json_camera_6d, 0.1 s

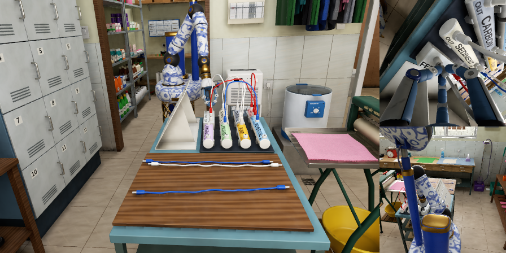R 121 -132 1507, 15 99 -7, 14 -10 -98, 8, tips 0 -10 145, 12 7 146, -12 5 146. Base. Camera 1345, -4 -93 -37
{"arm": {"position": [0.121, -0.132, 1.507], "rotation": [0.977, -0.141, 0.157, 0.145, -0.096, -0.985], "gripper": 0.008, "thumb": [0.000, -0.010, 0.145], "index": [0.012, 0.007, 0.146], "middle": [-0.012, 0.005, 0.146]}, "base": [0.000, 0.000, 0.000]}

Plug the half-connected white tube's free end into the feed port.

{"arm": {"position": [0.121, -0.130, 1.507], "rotation": [0.977, -0.140, 0.158, 0.145, -0.096, -0.985], "gripper": 0.013, "thumb": [0.000, 0.005, 0.136], "index": [-0.018, -0.006, 0.125], "middle": [0.019, -0.005, 0.124]}, "base": [0.000, 0.000, 0.000]}
